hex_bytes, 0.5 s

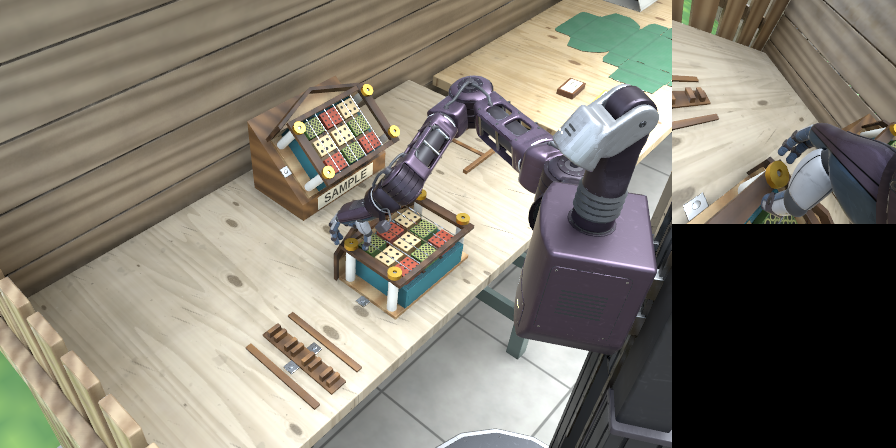R 28 954 987, 0 100 0, -92 0 40, 47, tips 11 9 104, 21 69 105, 3 68 105, -8 34 55, -18 33 50. Base. Camera 1076, 0 67 74, 100 0 0

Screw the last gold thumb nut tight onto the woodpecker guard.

7FE80780680280378FA928108C57E87FB7997F58087AB7F58017FF7EA800800800800800800
